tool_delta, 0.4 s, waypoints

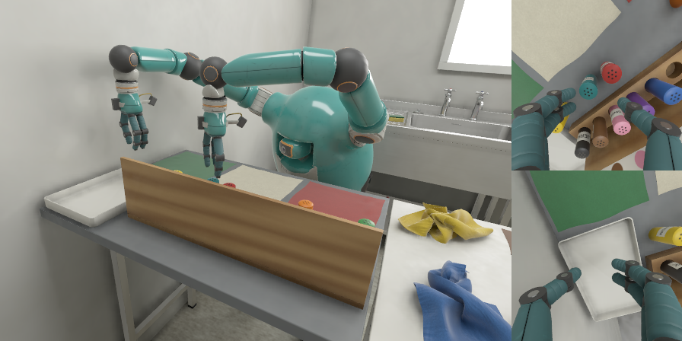R -354 284 861, 1 100 2, 73 1 -68, 44, tips 0 -31 146, 12 29 147, -12 30 147. L -93 295 725, 0 100 -1, 33 0 -94, 60, tips 0 39 145, 12 -38 146, -12 -38 146. Base. Camera 425, 2 38 92, 100 -5 0

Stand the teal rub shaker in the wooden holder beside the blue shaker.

R500500500500500500501t500500500i500500500m500499500 L499484505500500513501i500499500m500499500 B500500500
